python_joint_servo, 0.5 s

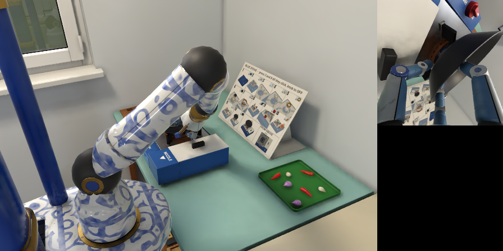R joints 20 46 57 118 22 15 -91, 420 350 146, -1 72 -70, -2 70 72, 34, tips 0 -24 146, 22 12 147, -22 12 146. Torso joints 525. Base. Camera 55 -609 738, 32 81 -50, 92 -39 -5
arm.servo_j([0.345, 0.803, 0.990, 2.063, 0.378, 0.263, -1.583])
arm.gripper.move(0.034)
arm.move_thumb(0.000, -0.024, 0.146)
arm.move_index(0.022, 0.012, 0.147)
arm.move_middle(-0.022, 0.012, 0.146)
torso.move(0.525)
base.move(0.000, 0.000, 0.000)

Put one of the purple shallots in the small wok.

arm.servo_j([0.469, 0.657, 1.048, 2.088, 0.397, 0.375, -1.541])
arm.gripper.move(0.033)
arm.move_thumb(0.000, -0.025, 0.147)
arm.move_index(0.021, 0.012, 0.147)
arm.move_middle(-0.021, 0.012, 0.146)
